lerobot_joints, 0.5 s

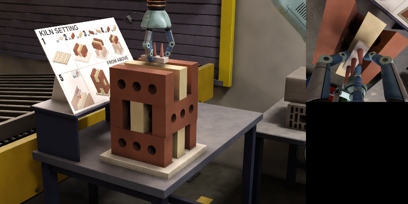R joints -38 28 60 -5 83 124, 458 347 349, 0 3 -100, 7 -100 -3, 33, tips 0 -28 147, 18 14 145, -18 14 145. Torso joints 198. Base. Camera -407 1524 633, 57 -77 -29, -80 -60 0
{"j1.pos": -37.8, "j2.pos": 28.0, "j3.pos": 59.9, "j4.pos": -4.9, "j5.pos": 82.7, "j6.pos": 123.6, "grip.pos": 23, "thumb_x.pos": 0.0, "thumb_y.pos": -27.5, "thumb_z.pos": 147.0, "index_x.pos": 18.1, "index_y.pos": 13.7, "index_z.pos": 145.2, "middle_x.pos": -18.0, "middle_y.pos": 13.8, "middle_z.pos": 145.0, "t1.pos": 198.1, "forward.pos": 0.0, "left.pos": 0.0, "turn_left.pos": 0.0}

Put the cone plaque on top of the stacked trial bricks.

{"j1.pos": -37.5, "j2.pos": 27.8, "j3.pos": 62.5, "j4.pos": -4.7, "j5.pos": 79.9, "j6.pos": 123.4, "grip.pos": 12, "thumb_x.pos": 0.0, "thumb_y.pos": -16.7, "thumb_z.pos": 143.4, "index_x.pos": 13.2, "index_y.pos": 7.2, "index_z.pos": 142.5, "middle_x.pos": -13.9, "middle_y.pos": 7.0, "middle_z.pos": 142.8, "t1.pos": 198.1, "forward.pos": -0.1, "left.pos": 0.0, "turn_left.pos": 0.0}
